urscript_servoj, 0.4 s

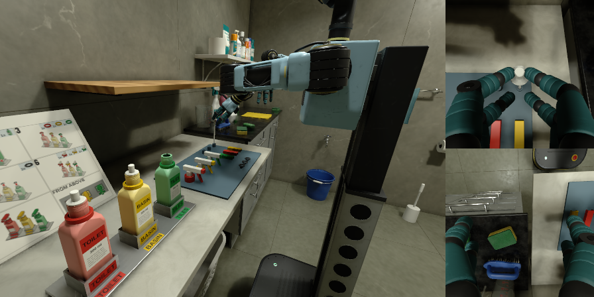R joints 154 90 -138 128 -80 103 129, 348 -348 255, 0 0 -100, 0 100 0, 112, tips 19 -66 131, 19 66 131, -19 66 131, -19 -66 131. L joints 83 -11 -95 73 -136 84 1, 532 -140 161, 65 2 -76, 3 -100 0, 10, tips 19 13 131, 19 -13 132, -19 -14 131, -19 14 131. Torso joints 767. Base. Camera 70 795 376, 39 -86 -34, -90 -43 4
servoj([2.6852, 1.5659, -2.4013, 2.2278, -1.3910, 1.7918, 2.2503]) # right
rq_move(0) # right
set_thumb([0.019, -0.066, 0.131]) # right
set_index([0.019, 0.066, 0.131]) # right
set_middle([-0.019, 0.066, 0.131]) # right
set_ring([-0.019, -0.066, 0.131]) # right
servoj([1.4567, -0.1951, -1.6652, 1.2749, -2.3696, 1.4575, 0.0204]) # left
rq_move(232) # left
set_thumb([0.019, 0.013, 0.131]) # left
set_index([0.019, -0.013, 0.132]) # left
set_middle([-0.019, -0.014, 0.131]) # left
set_ring([-0.019, 0.014, 0.131]) # left
set_torso([0.767])
set_base([0.000, 0.000, 0.0000])

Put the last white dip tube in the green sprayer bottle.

servoj([2.6848, 1.5650, -2.4016, 2.2269, -1.3909, 1.7911, 2.2499]) # right
servoj([1.4564, -0.1955, -1.6654, 1.2734, -2.3693, 1.4566, 0.0197]) # left
rq_move(234) # left
set_thumb([0.019, 0.014, 0.131]) # left
set_index([0.019, -0.012, 0.132]) # left
set_middle([-0.019, -0.007, 0.131]) # left
set_ring([-0.019, 0.007, 0.131]) # left
